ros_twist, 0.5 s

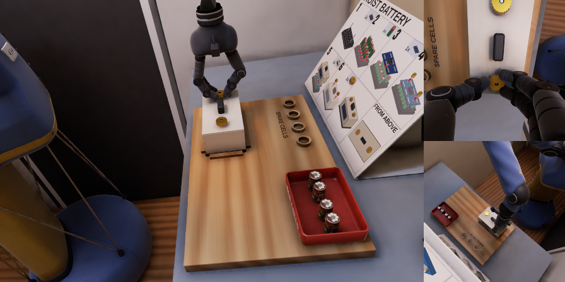R 596 -437 121, 0 -1 -100, -86 50 0, 13, tips 0 -18 175, 15 16 177, -15 19 178. Base. Camera 287 -1037 515, 30 71 -64, 86 -50 -15

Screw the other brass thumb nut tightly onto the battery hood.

twist: {linear: {x: -0.005, y: -0.003, z: 0.000}, angular: {x: 0.00, y: -0.01, z: -1.80}}
gripper: {position: 0.000}
thumb: {thumb_x: 0.000, thumb_y: 0.000, thumb_z: 0.000}
index: {index_x: 0.000, index_y: 0.000, index_z: 0.000}
middle: {middle_x: 0.000, middle_y: 0.000, middle_z: 0.000}
cmd_vel: {linear: {x: 0.000, y: 0.000}, angular: {z: 0.000}}
